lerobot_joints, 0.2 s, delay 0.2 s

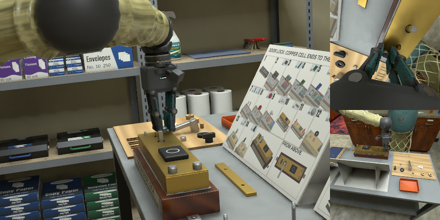R joints 98 41 81 117 -86 -84 153, 639 -84 104, 0 0 -100, -98 -21 0, 18. Torso joints 634. Camera 509 -1206 381, 12 97 -21, 99 -14 -8
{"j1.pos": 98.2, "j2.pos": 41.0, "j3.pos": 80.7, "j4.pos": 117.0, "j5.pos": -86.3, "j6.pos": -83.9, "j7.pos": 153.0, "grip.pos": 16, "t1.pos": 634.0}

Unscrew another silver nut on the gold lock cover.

{"j1.pos": 98.4, "j2.pos": 40.9, "j3.pos": 80.4, "j4.pos": 117.1, "j5.pos": -86.3, "j6.pos": -83.8, "j7.pos": 148.0, "grip.pos": 0, "t1.pos": 634.1}
